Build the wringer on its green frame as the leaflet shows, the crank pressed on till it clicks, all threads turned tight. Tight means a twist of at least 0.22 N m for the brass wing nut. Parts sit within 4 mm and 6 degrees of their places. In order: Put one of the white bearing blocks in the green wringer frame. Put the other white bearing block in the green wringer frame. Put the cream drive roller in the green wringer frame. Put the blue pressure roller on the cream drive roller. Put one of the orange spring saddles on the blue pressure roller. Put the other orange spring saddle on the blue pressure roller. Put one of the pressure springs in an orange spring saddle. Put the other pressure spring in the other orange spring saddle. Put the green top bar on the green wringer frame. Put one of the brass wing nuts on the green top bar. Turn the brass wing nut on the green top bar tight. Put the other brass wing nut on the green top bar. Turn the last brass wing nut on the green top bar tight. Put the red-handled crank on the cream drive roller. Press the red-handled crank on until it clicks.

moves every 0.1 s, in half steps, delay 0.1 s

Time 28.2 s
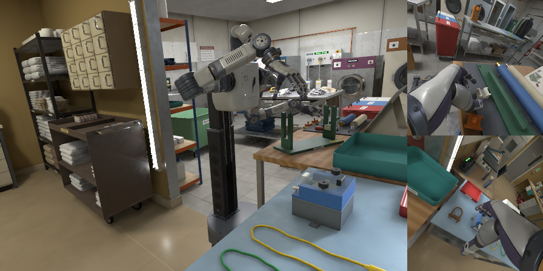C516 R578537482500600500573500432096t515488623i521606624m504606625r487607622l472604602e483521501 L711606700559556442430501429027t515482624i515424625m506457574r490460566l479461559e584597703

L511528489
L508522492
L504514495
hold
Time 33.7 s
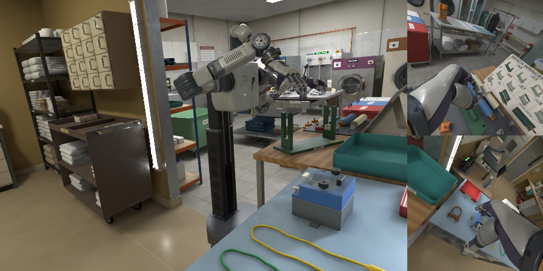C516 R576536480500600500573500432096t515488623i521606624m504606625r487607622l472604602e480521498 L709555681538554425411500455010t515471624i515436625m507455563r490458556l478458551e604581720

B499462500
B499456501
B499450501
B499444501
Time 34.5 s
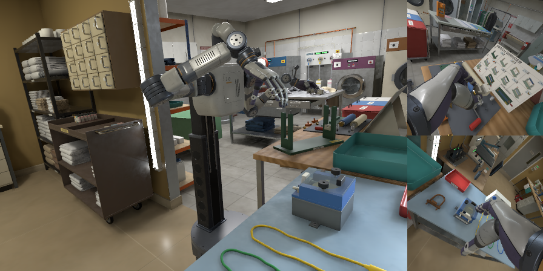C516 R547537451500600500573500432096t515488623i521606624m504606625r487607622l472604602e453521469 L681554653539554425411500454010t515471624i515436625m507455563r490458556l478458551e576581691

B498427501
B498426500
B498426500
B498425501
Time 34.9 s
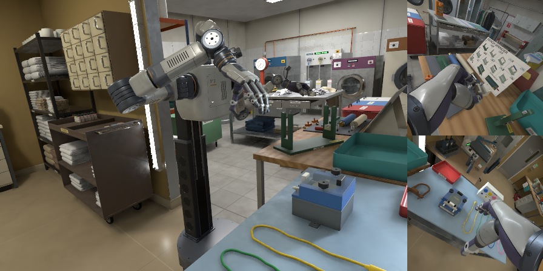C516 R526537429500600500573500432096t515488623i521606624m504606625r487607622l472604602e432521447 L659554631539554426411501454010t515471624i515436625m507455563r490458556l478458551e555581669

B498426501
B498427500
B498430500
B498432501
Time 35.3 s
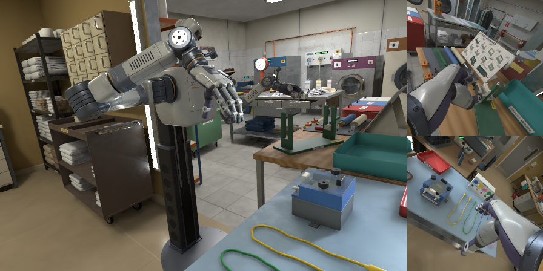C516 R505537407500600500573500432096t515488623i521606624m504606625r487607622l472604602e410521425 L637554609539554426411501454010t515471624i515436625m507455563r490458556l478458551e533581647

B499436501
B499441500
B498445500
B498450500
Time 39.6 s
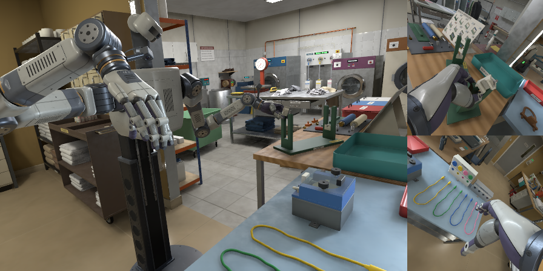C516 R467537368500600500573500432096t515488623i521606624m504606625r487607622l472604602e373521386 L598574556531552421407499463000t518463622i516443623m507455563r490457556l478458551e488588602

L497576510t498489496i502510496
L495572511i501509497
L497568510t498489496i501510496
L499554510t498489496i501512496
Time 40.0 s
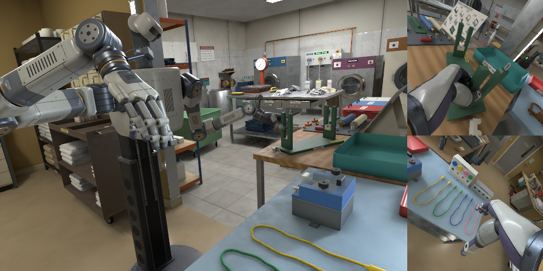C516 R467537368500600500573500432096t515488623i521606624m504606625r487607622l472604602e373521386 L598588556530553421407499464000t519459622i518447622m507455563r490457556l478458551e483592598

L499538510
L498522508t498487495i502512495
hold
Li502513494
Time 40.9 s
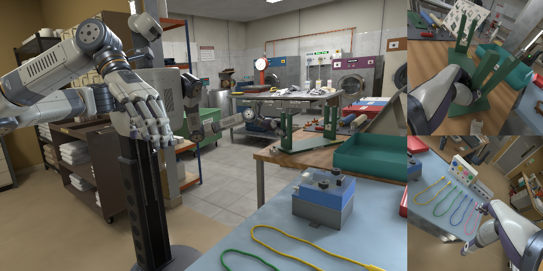C516 R467537368500600500574500432096t515488623i521606624m504606625r487607622l472604602e373521386 L598595556530553421407499463000t519460622i518448624m507455563r490457556l478458551e481593596

L499506504t500504500i501496500
Lt498512501i499488501m500501503r500501502l500501501
Lt497521501i498478501m500501507r500504503l500500503
Lt496517501i497482501m500502507r500501505l500501503
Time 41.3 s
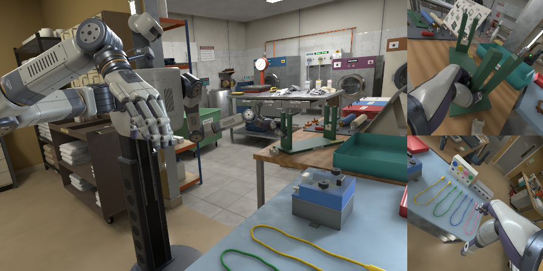C516 R468537368500600500574500432096t515488623i521606624m504606625r487607622l472604602e373521386 L598596557530553421407498463006t519468623i518439624m507455565r490458557l478459552e481593596

Lt497511501i498490501m500501507r500501504l501503504
Lr500499505l501502505
Lr500501505
Lm499500503
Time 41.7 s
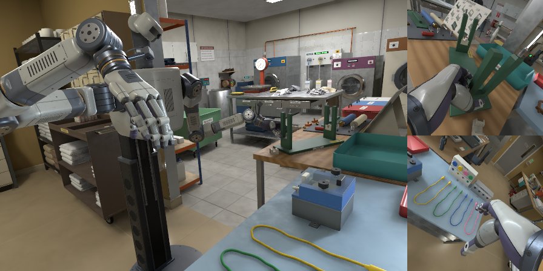C516 R467537369500600500574500432096t515488623i521606624m504606625r487607622l472604602e373521386 L598596557530553421407498463027t516483624i516424625m507457572r490459563l479461557e481593596

Li499499500m499499504r500500502l500500502
L499496504r500500501
L496490513m500499504
L490480528m500499502
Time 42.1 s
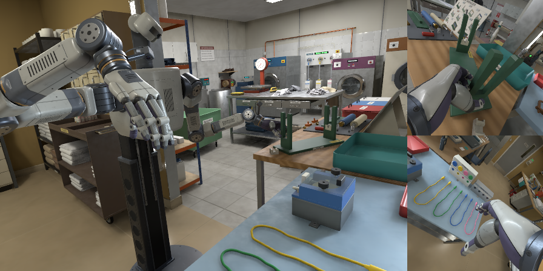C516 R467537368500600500574500432096t515488623i521606624m504606625r487607622l472604602e373521386 L597596558530553421407498463028t515483624i515423626m506457575r490460566l478461560e481593597

L483470545m500500499
L476464556500498500500
L473464559500494500500e472476527
L471470552502486501500
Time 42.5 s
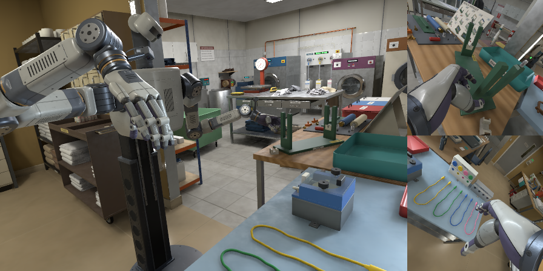C516 R467537368500600500574500432096t515488623i521606624m504606625r487607622l472604602e373521386 L594589567531553421407498462028t515483624i515423626m506456575r490460566l478461560e478589601

L466482542504474501500
L461490535505466504500
L460492533505462504500
L462492533507462504500
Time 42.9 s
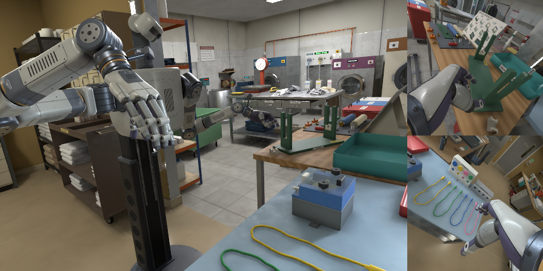C516 R467537368500600500574500432096t515488623i521606624m504606625r487607622l472604602e373521386 L587586576544556430416498446028t515483624i515423626m506456575r490460566l478461560e469589600

L462494531507462504500
L471494523505470504500
L484498512502484501500
hold
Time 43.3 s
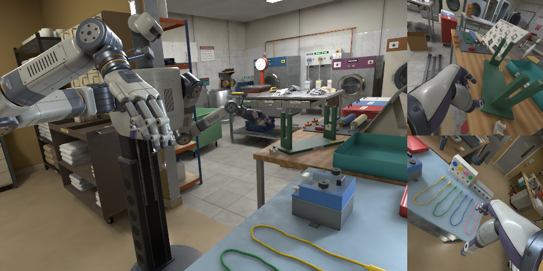C516 R467537368500600500574500432096t515488623i521606624m504606625r487607622l472604602e373521386 L581585582558560444431499427028t515483624i515423626m506456575r490460566l478461560e461593591

hold
hold
hold
B500492500
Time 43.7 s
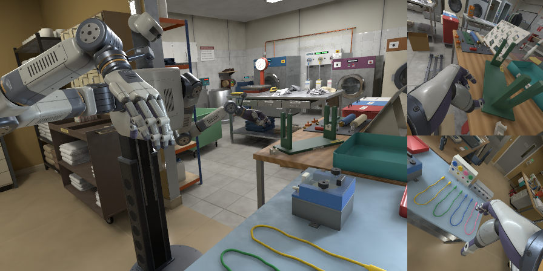C516 R468537369500600500574500432096t515488623i521606624m504606625r487607622l472604602e373521386 L581585582558559445432499427028t515483624i515423626m506456575r490460566l478461560e461594590

B499477500
B499460499
B499449499
B498445499
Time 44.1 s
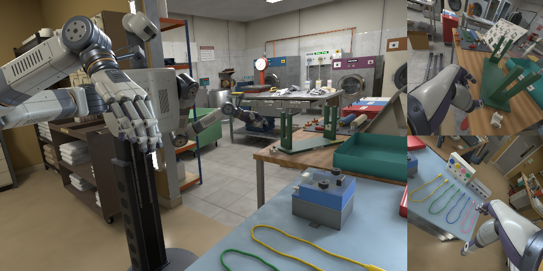C516 R460536361500600499573500432096t515488623i521606624m504606625r487607622l472604602e367521380 L574586575558559444431499427028t515483624i515423626m506456575r490460566l478461560e455594585

B498447499
B499455499
B500469500
B500486500
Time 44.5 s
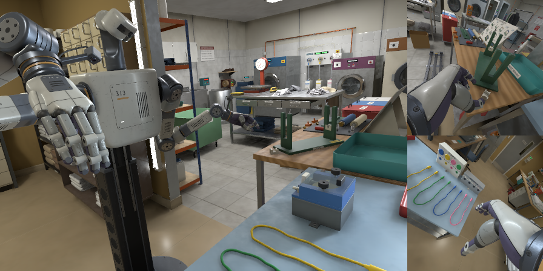C516 R444537345500600500573500432096t515488623i521606624m504606625r487607622l472604602e351521365 L558584558558559444431499427028t515483624i515423626m506456575r490460566l478461560e440594569

hold
hold
hold
hold
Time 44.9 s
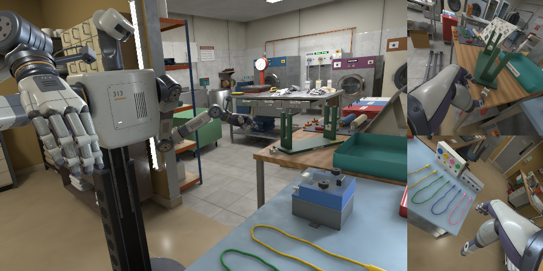C516 R444536345500600500573500432096t515488623i521606624m504606625r487607622l472604602e348521362 L558585558558559444431499427028t515483624i515423626m506456575r490460566l478461560e437594566

hold
hold
hold
hold
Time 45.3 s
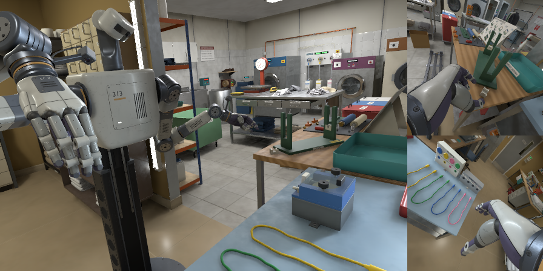C516 R443537344500600500573500432096t515488623i521606624m504606625r487607622l472604602e349521362 L557585557558559444431499427028t515483624i515423626m506456575r490460566l478461560e437594566

L508512492501486502500
L517522484503474503500
L523528477505466504500
L522528479505464505500
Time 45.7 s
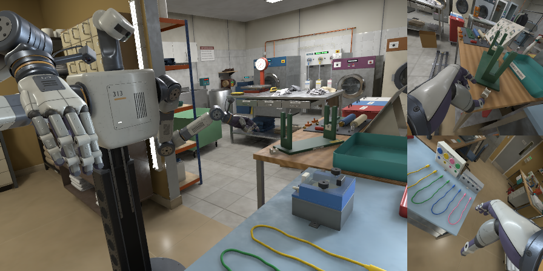C516 R443537344500600500573500432096t515488623i521606624m504606625r487607622l472604602e349521362 L560588556563561452440499420028t515483624i515423626m506456575r490460566l478461560e440597560

L522528479503464505500e536530429
L522528481503466505500e535520449
L522530481505466505500e535514462
L524528482502466507500e541512464
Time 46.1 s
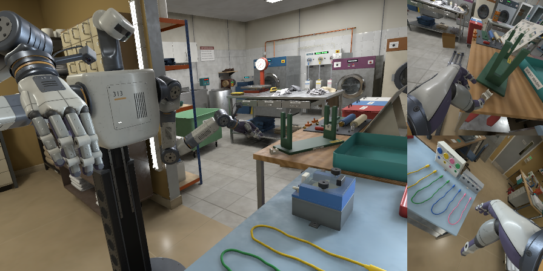C516 R443537344500600500573500432096t515488623i521606624m504606625r487607622l472604602e349521362 L564594553570564470461499408028t515483624i515423626m506456575r490460566l478461560e447604546

L524528480502464507500e544510469
L524528480503464505500e547508473
L524528480503466505500e550506478
L524524482502468507500e551502481
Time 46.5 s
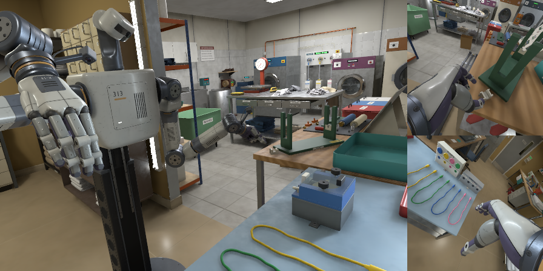C516 R443537344500600500573500432096t515488623i521606624m504606625r487607622l472604602e349521362 L569600549573567489485500401028t515483624i515423626m506456575r490460566l478461560e456606539

L515516490501480504500e536500489
Le514500495
hold
L498498499500500500500
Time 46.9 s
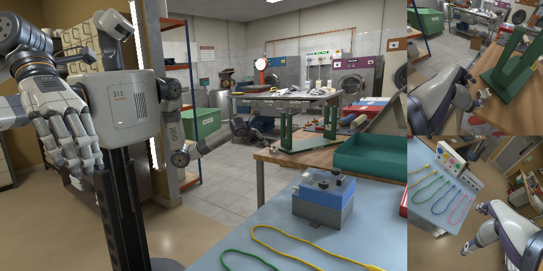C516 R443537344500600500573500432096t515488623i521606624m504606625r487607622l472604602e349521362 L572603548572569498497500400028t515483624i515423626m506456575r490460566l478461560e463607537

hold
hold
L508520500e502496521
L514538502e506492539
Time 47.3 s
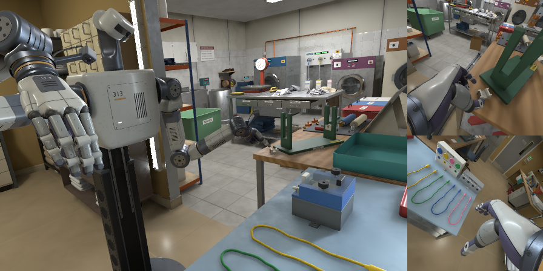C516 R443537344500600500573500432096t515488623i521606624m504606625r487607622l472604602e349521362 L572603548572569498497500400028t515483624i515423626m506456575r490460566l478461560e463607537

L516544502501500502500e508488546
L516536502e510488540
L513530499e508492525
L511526499e504498509
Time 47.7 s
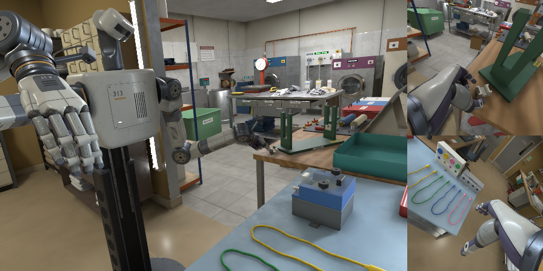C516 R443536344500600500573500432096t515488623i521606624m504606625r487607622l472604602e349521362 L575611548572570498497501400028t515483624i515423626m506456575r490460566l478461560e464605544

L506516500
hold
L500500500
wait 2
Lt499495500i500506500
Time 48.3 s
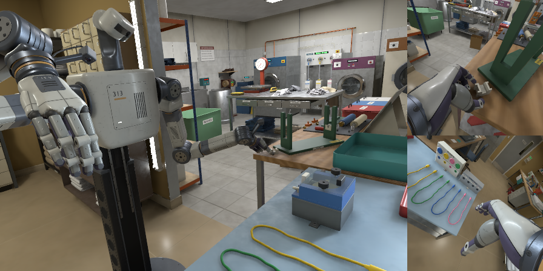C516 R443537344500600500573500432096t515488623i521606624m504606625r487607622l472604602e349521362 L576613548572570498497501400028t515483624i515423626m506456575r490460566l478461560e464604546

hold
Li500506500
Lt500496500i500506500
Li500506500
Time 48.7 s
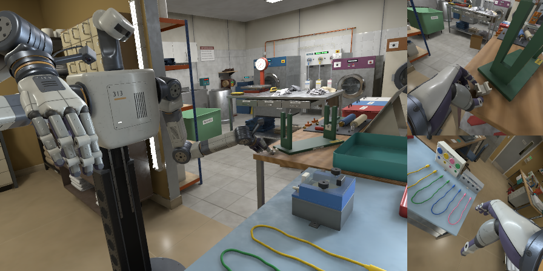C516 R443537344500600500573500432096t515488623i521606624m504606625r487607622l472604602e349521362 L576613548572570498497501400020t515478624i515429626m506457574r490460566l478461560e465604545

Lt500496500i500506500
Lt500496500i500506500
Lt500496500i500506500
Lt500499500
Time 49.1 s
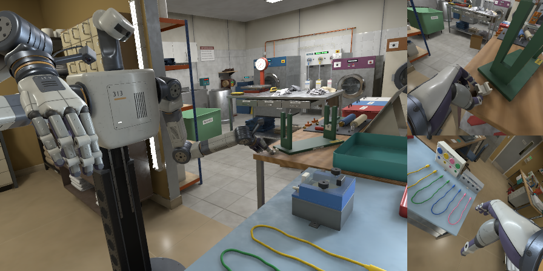C516 R443537344500600500573500432096t515488623i521606624m504606625r487607622l472604602e349521362 L576613548572570498497501400013t515474624i515435626m506457574r490460566l478461560e465604545

Lt500493498i501509497m500500499r500500499l500500499
Lt502484495i503516494m500500497r500500497l501500497
Lt503477493i504520492
L500494500t502478493m500500497r500500497l501499497
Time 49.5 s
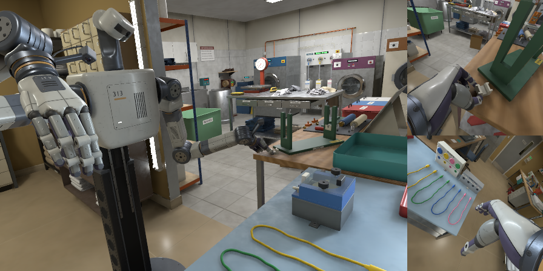C516 R443537344500600500573500432096t515488623i521606624m504606625r487607622l472604602e349521362 L576613548572570498497501400011t515474624i516438625m506456573r490460564l479461558e465604545

L500480500t502478493i503520492m500500497r500500497l501499497
L500462500m500500497r500500497
L500446500t503479494m500500497r500500497l500500498
L500452500e519496505
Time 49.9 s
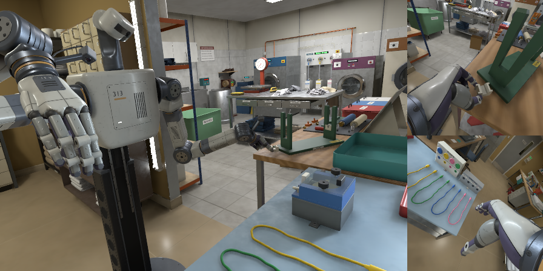C516 R443537344500600500573500432096t515488623i521606624m504606625r487607622l472604602e349521362 L576608548572570498497500400010t514473624i517438625m506456569r490460560l479460555e466604545

L500474500m500500497r500499497l500500498
hold
L500500500t504478493m500500497l500499498
hold
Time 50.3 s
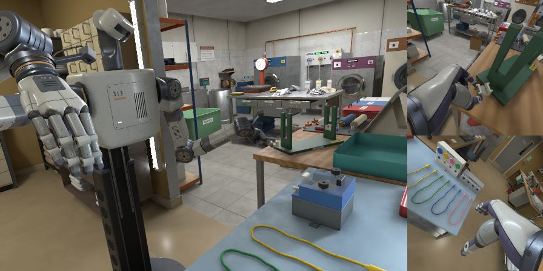C516 R443537344500600500573500432096t515488623i521606624m504606625r487607622l472604602e349521362 L576603548572570498497501400011t514473624i517438625m506456566r491459557l479460552e468604546

L502496501500502500500m500499498r499499499
L507472506498514499500
L512444509498528499500m500499498r499499499l500499499
L513426514498536499500e514478562
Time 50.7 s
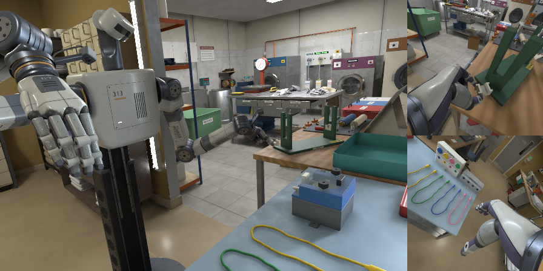C516 R443537344500600500573500432096t515488623i521606624m504606625r487607622l472604602e349521362 L577600548571570493491500400011t515473624i517438625m506455564r490458557l478459551e468603547

L515426512500538500500e519472567
L515426512500540500500e522468564
L516428511498538501500e524466556
L516426511498538501500e528464555
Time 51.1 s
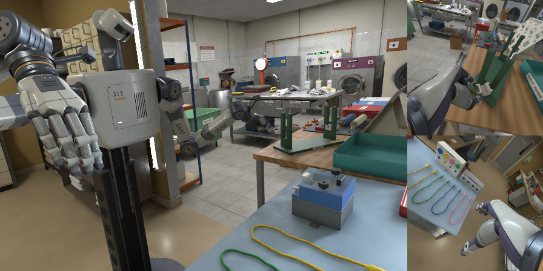C516 R443537344500600500573500432096t515488623i521606624m504606625r487607622l472604602e349521362 L580585550567570474464499407011t515473624i517438625m506455562r490458556l478458551e472598560

L516426511498538499500e531462552
L516428511500538500500e532462548
L518428511499538502500e536458543
L520428512499538502500e539454540
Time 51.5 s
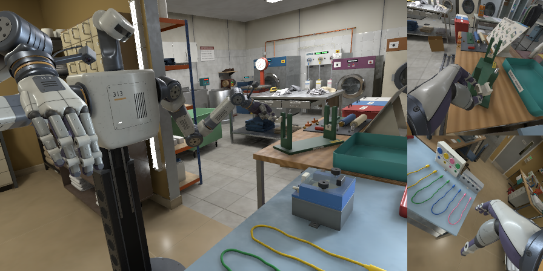C516 R443537344500600500573500432096t515488623i521606624m504606625r487607622l472604602e349521362 L583570551557570457441499419011t515473624i517438625m506455562r490458556l478458551e478591570

L522432512498538501500
L529440516498538499500
L536452518498538499500
L547470523499538502500t504478493r500499500
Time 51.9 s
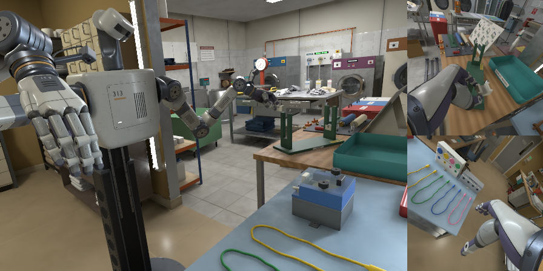C516 R443537344500600500573500432096t515488623i521606624m504606625r487607622l472604602e349521362 L587557554543570443422498438011t515473624i517438625m506455562r490458556l478458551e486581578

L555488527499538502500
L549516526498532499500
L535536518498524499500
L516532509500514500500
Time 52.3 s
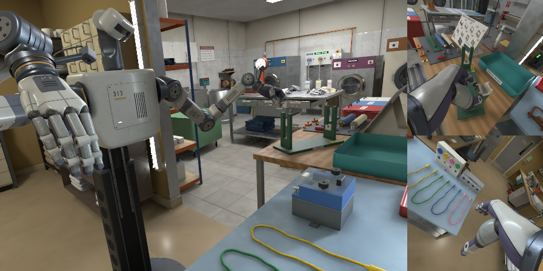C516 R443537344500600500573500432096t515488623i521606624m504606625r487607622l472604602e349521362 L597557558527570434409496459011t516473624i517438625m506455562r490457556l478458551e495573581

hold
L500502500
hold
hold
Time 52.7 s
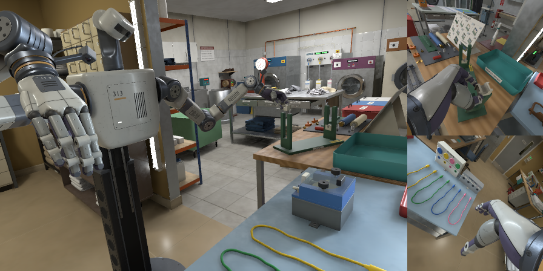C516 R443537344500600500573500432096t515488623i521606624m504606625r487607622l472604602e349521362 L598559559524570433407497463011t516473624i517438625m506455562r490457556l478458551e495573580

hold
L500508500503504497500
L500514500504506495500
L500516500504506495500
L500514500501504498500
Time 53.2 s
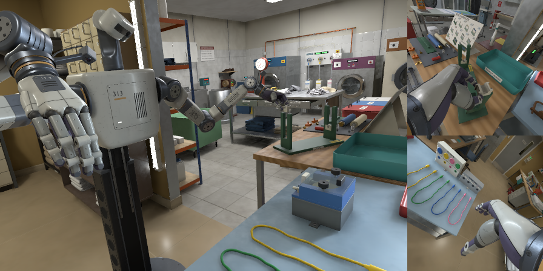C516 R443537344500600500573500432096t515488623i521606624m504606625r487607622l472604602e349521362 L598561559524571433406499465011t516473624i517438625m506455562r490457556l478458551e495574580

L500514500
L500514500
L500512500
L500510500
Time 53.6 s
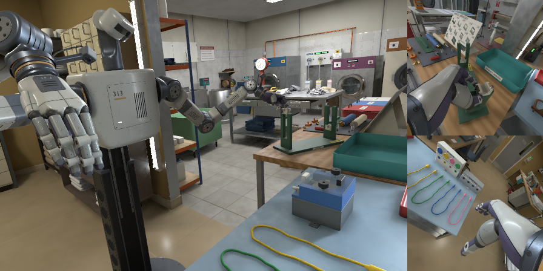C516 R443537344500600500573500432096t515488623i521606624m504606625r487607622l472604602e349521362 L598564559524571433406500466011t516473624i517438625m506455562r490457556l478458551e494575579

hold
L500504500
hold
hold
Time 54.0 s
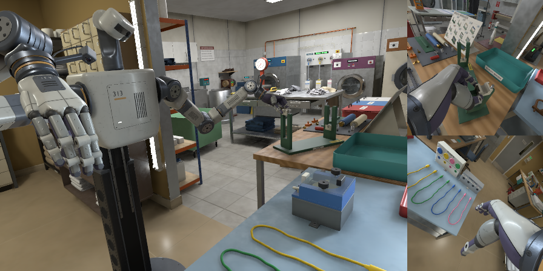C516 R443537344500600500573500432096t515488623i521606624m504606625r487607622l472604602e349521362 L598565559524571433406500466011t516473624i517438625m506455562r490457556l478458551e493576579

hold
L500528500
L500556500
L498576499
L500574500e474526489
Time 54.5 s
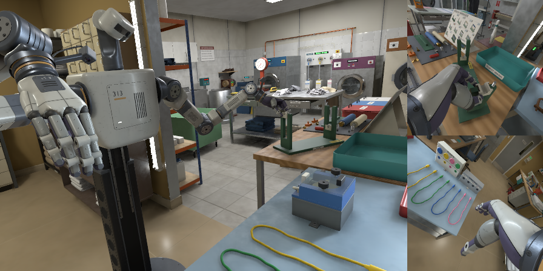C516 R443537344500600500573500432096t515488623i521606624m504606625r487607622l472604602e349521362 L598571559524571433406500466011t516473624i517438625m506455562r490457556l478458551e492578578

L500572500
L500572500
L500568500
L500566500
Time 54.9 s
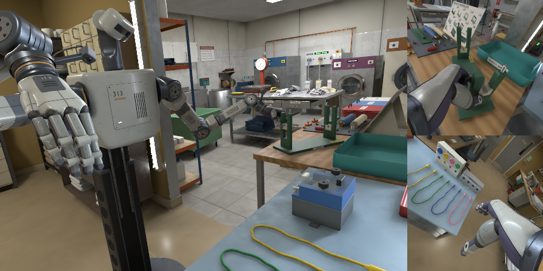C516 R443537344500600500573500432096t515488623i521606624m504606625r487607622l472604602e349521362 L598585559524570433406500466011t516473624i517438625m506455562r490457556l478458551e487583575

L500548500
L500530500
L498514499
hold
